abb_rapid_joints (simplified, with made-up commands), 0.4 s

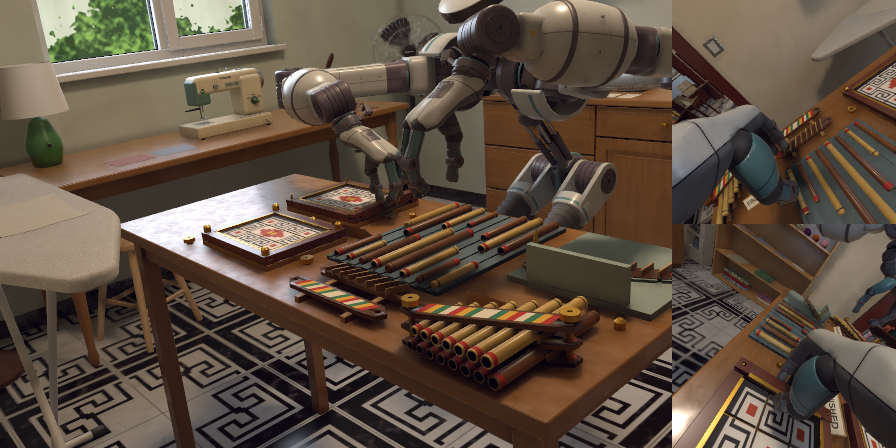R joints 130 24 -90 100 108 -54 -25, 666 164 845, -2 4 -100, -9 99 5, 20, tips 22 37 153, 30 77 155, 6 78 154. L joints 149 71 -97 93 83 -67 24, 816 506 977, 0 0 -100, -100 -1 0, 58, tips 22 -19 153, 30 -97 155, 6 -97 155. Torso joints 237. Base. Camera 1543 1336 1265, -50 -81 -31, -82 56 -10
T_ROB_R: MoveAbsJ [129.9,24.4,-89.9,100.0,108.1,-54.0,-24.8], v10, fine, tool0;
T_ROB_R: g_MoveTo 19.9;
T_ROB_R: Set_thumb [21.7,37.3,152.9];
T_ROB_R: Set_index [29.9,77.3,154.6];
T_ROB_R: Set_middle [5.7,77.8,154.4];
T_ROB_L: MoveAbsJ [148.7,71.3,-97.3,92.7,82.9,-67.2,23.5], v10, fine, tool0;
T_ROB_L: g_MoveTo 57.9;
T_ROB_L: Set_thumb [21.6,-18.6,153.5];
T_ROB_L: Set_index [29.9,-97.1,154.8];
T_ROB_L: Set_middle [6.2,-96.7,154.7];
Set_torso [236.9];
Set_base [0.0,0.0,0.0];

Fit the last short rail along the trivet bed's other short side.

T_ROB_R: MoveAbsJ [129.8,24.4,-89.9,100.0,108.0,-53.9,-24.9], v10, fine, tool0;
T_ROB_R: g_MoveTo 22.0;
T_ROB_R: Set_thumb [21.7,36.2,153.0];
T_ROB_R: Set_index [29.9,78.4,154.7];
T_ROB_R: Set_middle [5.7,79.0,154.4];
T_ROB_L: MoveAbsJ [148.7,71.3,-97.3,92.6,82.9,-67.2,23.5], v10, fine, tool0;
T_ROB_L: g_MoveTo 57.7;
T_ROB_L: Set_thumb [21.5,-18.9,153.4];
T_ROB_L: Set_index [30.0,-96.9,154.8];
T_ROB_L: Set_middle [6.2,-96.6,154.8];
Set_base [0.1,0.0,0.0];
